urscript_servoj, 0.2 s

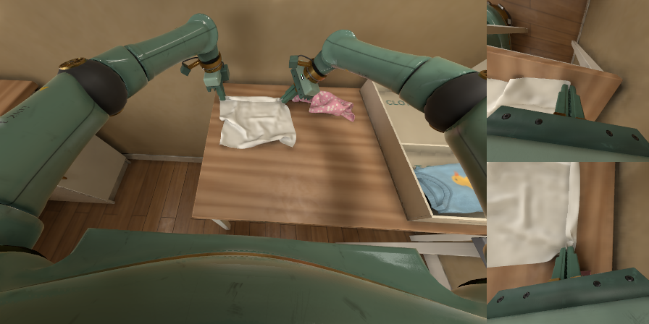R joints 91 24 -95 54 130 -70 112, 660 -125 20, 9 46 -88, 93 27 24, 2. L joints 89 12 -82 48 110 -93 -28, 659 111 21, 5 -14 -99, 100 1 5, 2. Torso joints 247. Base. Head 3 64. Camera 168 4 460, 44 3 -90, 6 -100 0
servoj([1.5956, 0.4168, -1.6542, 0.9486, 2.2776, -1.2229, 1.9569]) # right
rq_move(251) # right
servoj([1.5477, 0.2174, -1.4319, 0.8359, 1.9167, -1.6288, -0.4815]) # left
rq_move(250) # left
set_torso([0.247])
set_base([0.000, 0.000, 0.0000])
set_head([0.0570, 1.1093])

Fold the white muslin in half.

servoj([1.6101, 0.4080, -1.6731, 0.9546, 2.2430, -1.2123, 1.9771]) # right
rq_move(211) # right
servoj([1.5486, 0.2134, -1.4363, 0.8330, 1.8963, -1.6148, -0.4848]) # left
rq_move(211) # left
set_base([0.000, 0.000, -0.0001])
